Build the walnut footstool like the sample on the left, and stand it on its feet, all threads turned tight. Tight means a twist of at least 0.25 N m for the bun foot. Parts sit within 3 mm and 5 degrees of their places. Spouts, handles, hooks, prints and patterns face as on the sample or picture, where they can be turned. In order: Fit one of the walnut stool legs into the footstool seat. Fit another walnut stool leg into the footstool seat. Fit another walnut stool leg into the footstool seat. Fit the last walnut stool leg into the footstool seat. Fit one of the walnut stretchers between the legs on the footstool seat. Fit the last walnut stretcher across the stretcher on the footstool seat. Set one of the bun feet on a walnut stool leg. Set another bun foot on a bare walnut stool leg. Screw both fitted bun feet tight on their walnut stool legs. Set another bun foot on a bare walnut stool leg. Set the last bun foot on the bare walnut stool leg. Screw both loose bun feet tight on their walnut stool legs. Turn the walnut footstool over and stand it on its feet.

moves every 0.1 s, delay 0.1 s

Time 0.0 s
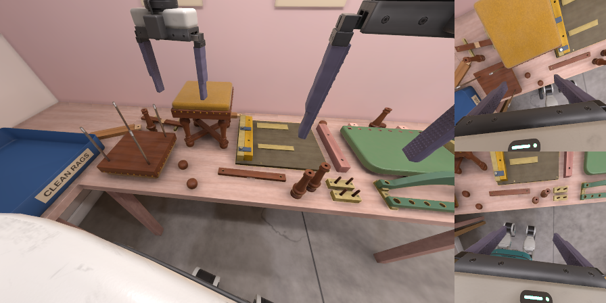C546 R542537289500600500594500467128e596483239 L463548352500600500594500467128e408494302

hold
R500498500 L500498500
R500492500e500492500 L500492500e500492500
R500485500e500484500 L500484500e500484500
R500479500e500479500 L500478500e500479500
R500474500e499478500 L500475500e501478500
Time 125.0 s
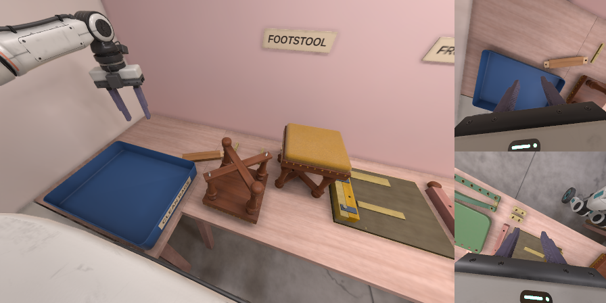C546 R659578250498600500400498499057e626531186 L412581371500600500598500519058e386522300

R524497493500496499500
R513498497
hold
hold
hold
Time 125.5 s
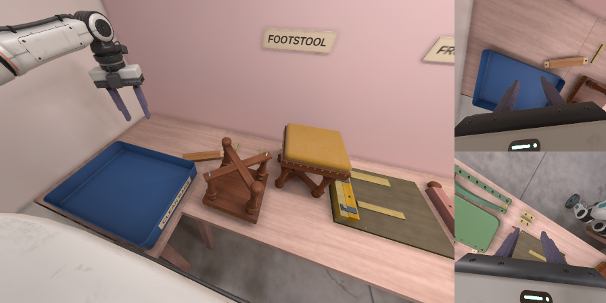C546 R669577247499600500400499492057e627529188 L412581371500600500598500519058e386522300

hold
hold
B500500503
B500500510
B500500517
B500500523
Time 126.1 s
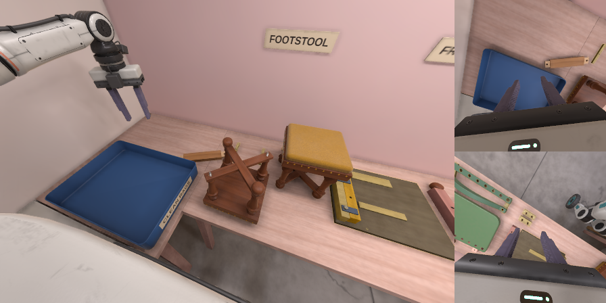C546 R669577247500600500400500492057e627529188 L412581371500600500598500519058e386522300

R499499501 L499500500 B500500530
B500500536
R500500501 L499500500 B500500542
B500500548
R500500501 L499500499 B500500553
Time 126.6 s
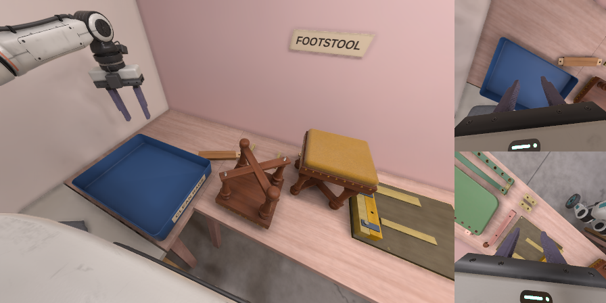C546 R669577247500600500400500492057e627529188 L411581371500600500598500519058e386522300

B500500558
B500500563
B500500568
B500500571
B500500574
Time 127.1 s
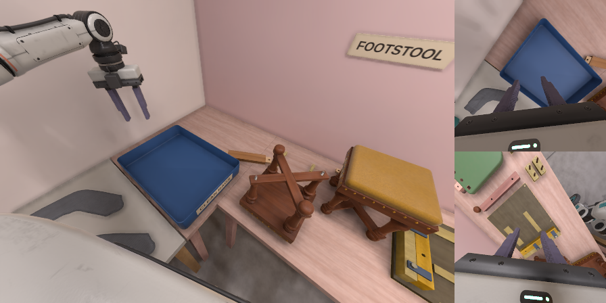C546 R669577247499600500400499492057e627528188 L411581370500600500598500519058e386522300

B500500577
R500500501500499499500 L499500500 B500500580
B500500581
R499500500500500500500 B500500582
B500500583
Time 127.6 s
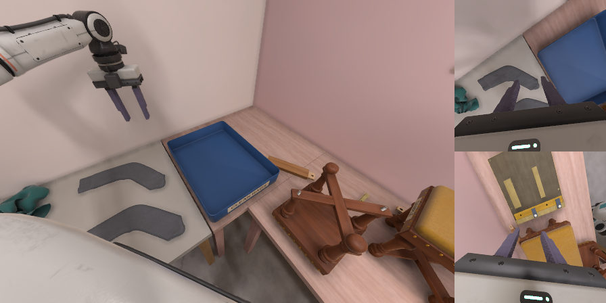C546 R669577248500600500400500492057e627528188 L411581370500600500598500519058e386522300

R500500500 B500500583
B500500583
B500500582
B500500580
B500500577
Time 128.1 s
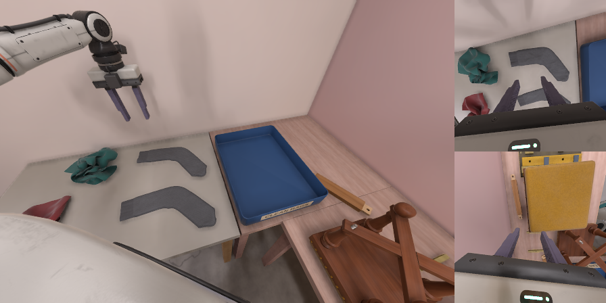C546 R669577248500600500400500492057e627528189 L411581370500600500598500519058e386522300

B500500574
B500500572
B500500568
B500500564
R500500499 L501500500 B500500559
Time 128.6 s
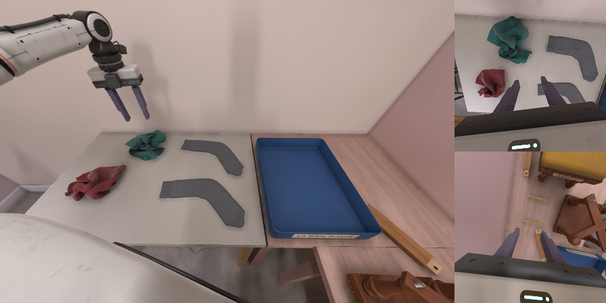C546 R669577248500600499400500492057e627528189 L411581370501600500598500519058e386522300

B500500554
B500500549
R501500499 B500500543
B500500537
L501500500 B500500530
